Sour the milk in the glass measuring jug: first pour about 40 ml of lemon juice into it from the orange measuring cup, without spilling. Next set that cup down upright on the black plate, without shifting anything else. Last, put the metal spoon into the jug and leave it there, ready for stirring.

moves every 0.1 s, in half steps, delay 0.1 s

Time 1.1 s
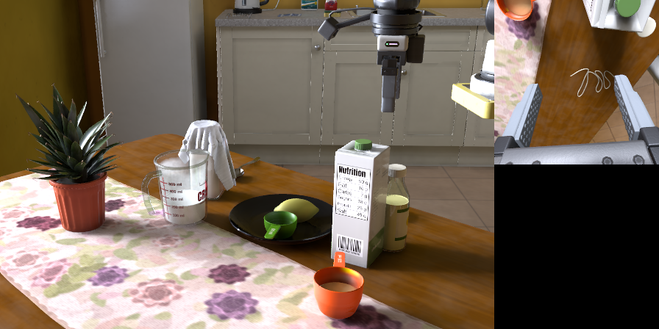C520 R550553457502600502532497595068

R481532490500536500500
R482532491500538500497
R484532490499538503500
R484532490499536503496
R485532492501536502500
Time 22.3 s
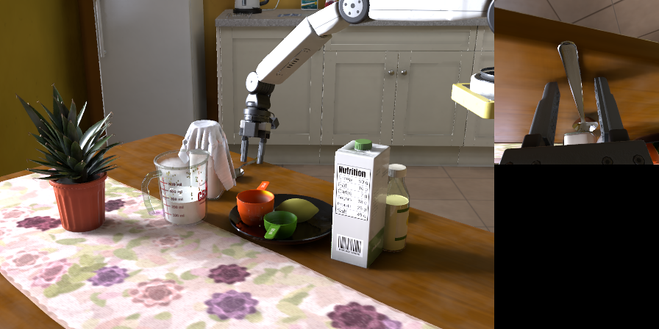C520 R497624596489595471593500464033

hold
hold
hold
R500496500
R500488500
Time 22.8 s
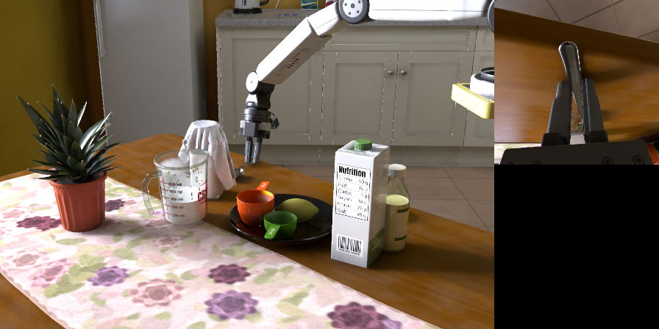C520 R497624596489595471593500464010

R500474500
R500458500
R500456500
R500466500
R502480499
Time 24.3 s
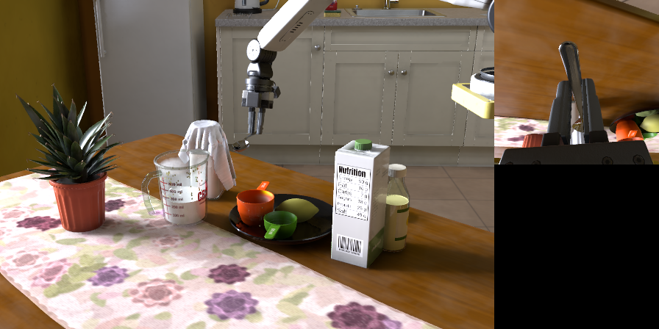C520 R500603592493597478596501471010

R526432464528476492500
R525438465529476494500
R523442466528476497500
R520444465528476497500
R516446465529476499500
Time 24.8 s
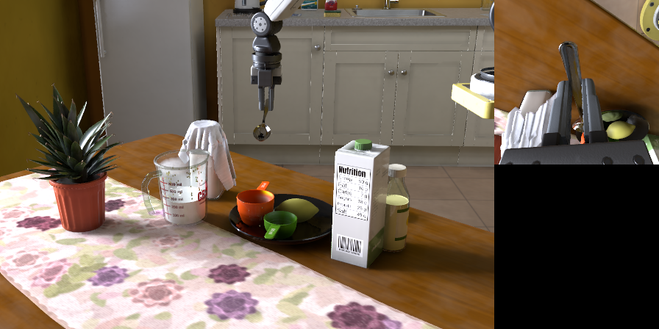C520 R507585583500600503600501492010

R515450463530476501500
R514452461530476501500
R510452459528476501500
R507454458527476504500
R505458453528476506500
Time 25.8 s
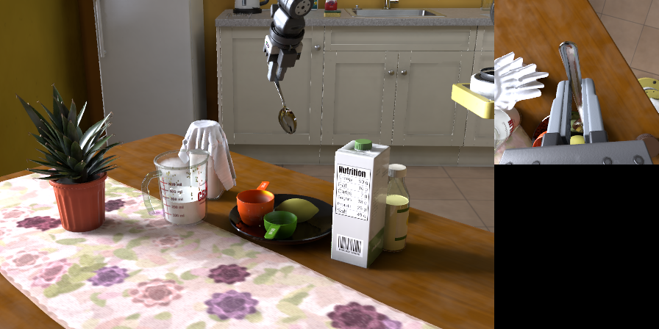C520 R510563559481585549594500535010

R461498424524476512500
R451504422524476512500
R444506427519480510500
R437502436514486509500
R427498441
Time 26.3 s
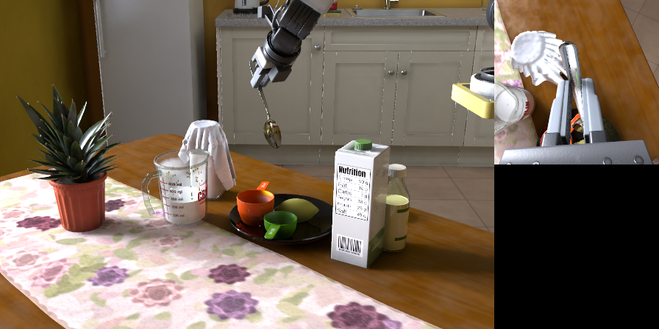C520 R500562539461570560584500554010

R415494445
R406486454
R400480464
R400476473
R406478479
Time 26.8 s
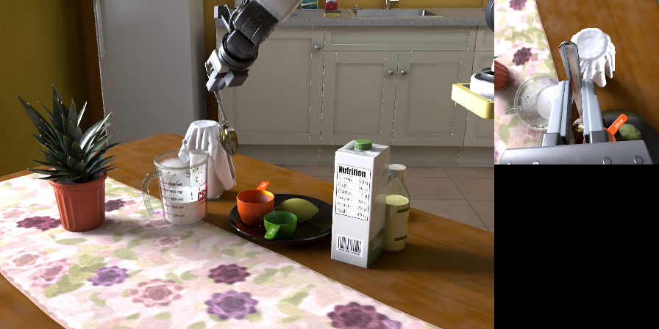C520 R478560526459567561583500556010

R423486486
R444498491
R469510496
R488516499
R497512499
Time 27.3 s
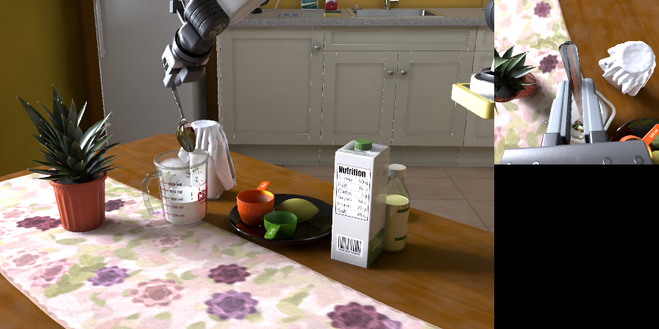C520 R460558523459567561583500556010

hold
R500500500
hold
hold
R500510500
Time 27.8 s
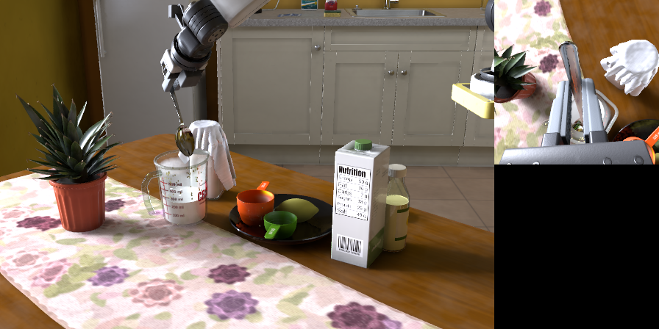C520 R460560522459567561583500556010

R500524500
R500544500
R500560500
R500570500
R500572500
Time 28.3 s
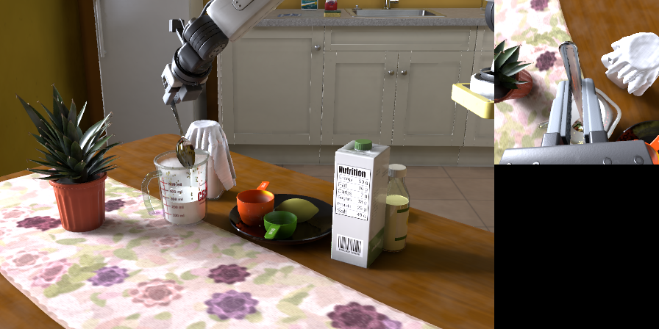C520 R460568523459567561583500556010

R500570500
R500566500
R502556499
R502544499
R500532500
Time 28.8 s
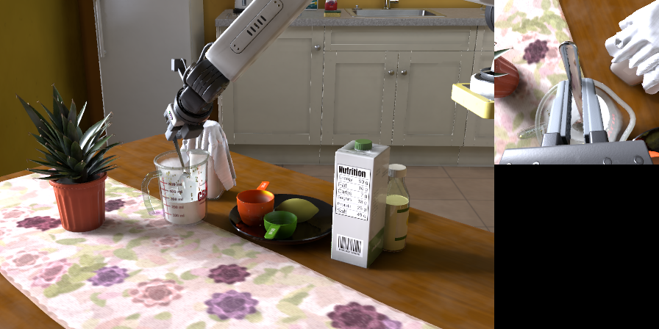C520 R460585523459567561583500556010

R500524500
R500518500
R500512500
R500508500
R500506500
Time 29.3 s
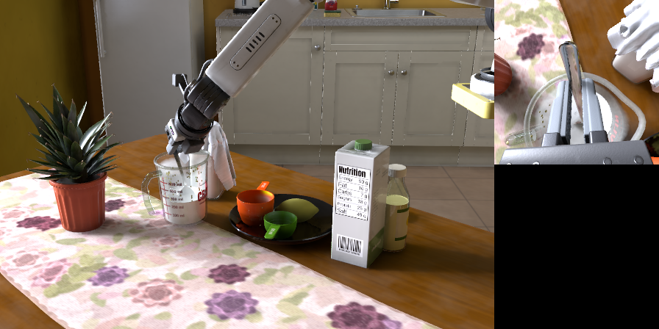C520 R460591523459567561583500556010

hold
hold
hold
R500500500501500502511
hold
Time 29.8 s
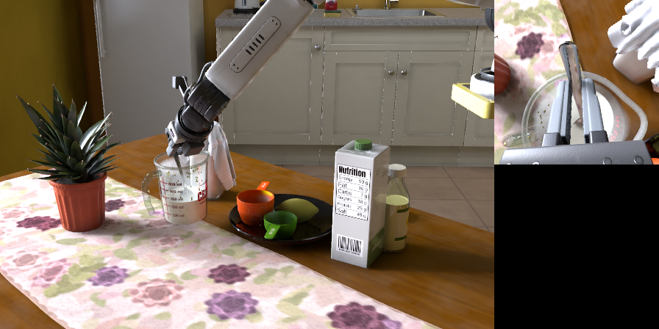C520 R460592523459567561583500556010

hold
hold
R501496497
R503490494
R509480486
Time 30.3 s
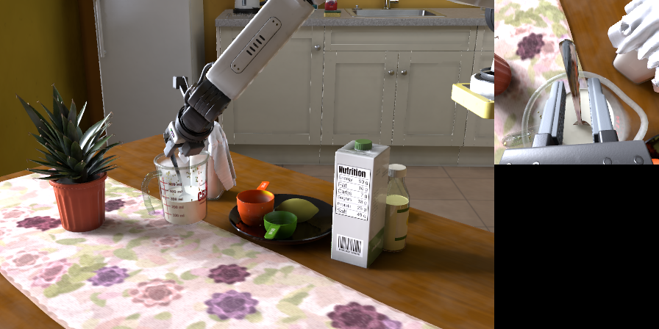C520 R460592522458567562583500556021

R511468483
R516452478500500500517
R518432475
R518424473500500500527
R513428477
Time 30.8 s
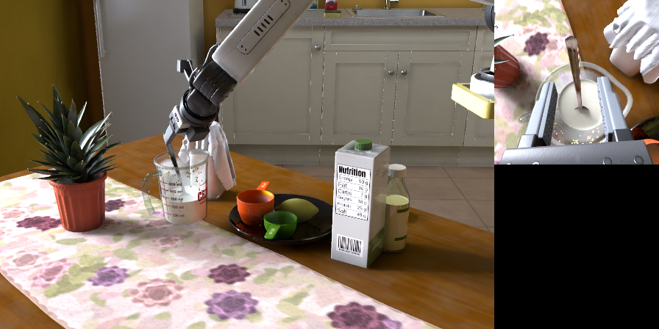C520 R463582518458567561583500556038

R511442483499500498510
R508460489
R504478495
hold
hold
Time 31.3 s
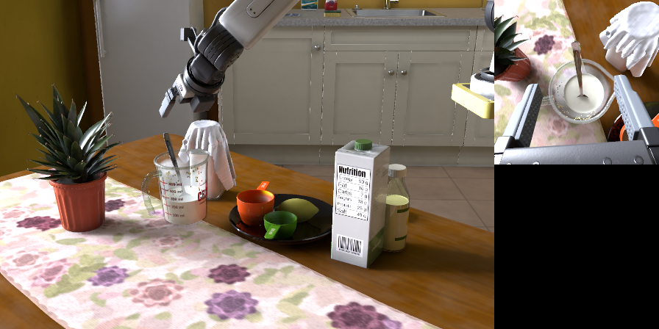C520 R466568514458567561583500557068

hold
hold
hold
hold
hold
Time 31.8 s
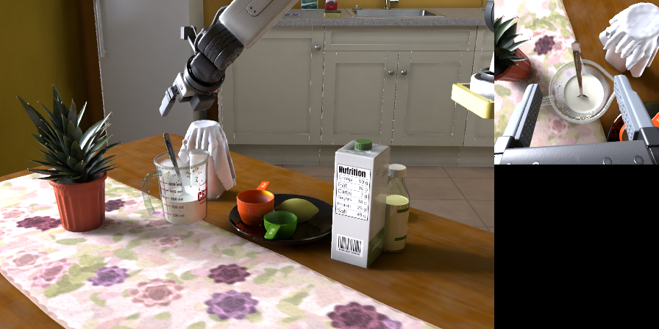C520 R466568514458567561583500556068

hold
hold
hold
hold
hold
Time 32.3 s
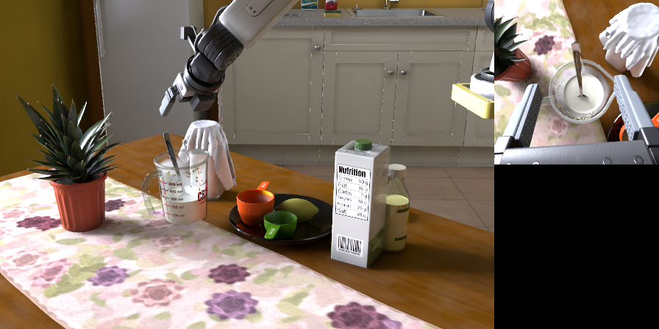C520 R466568514458567561583500556068

hold
hold
hold
hold
hold
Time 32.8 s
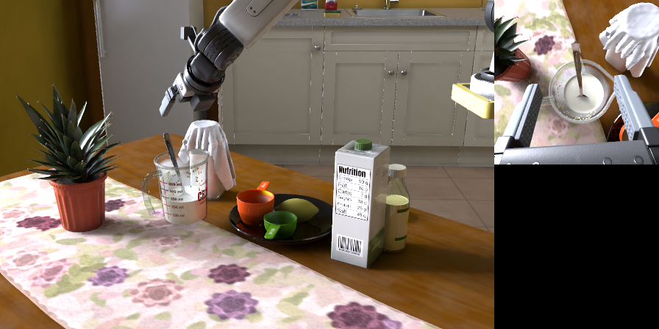C520 R466568514458567561583500556068

done
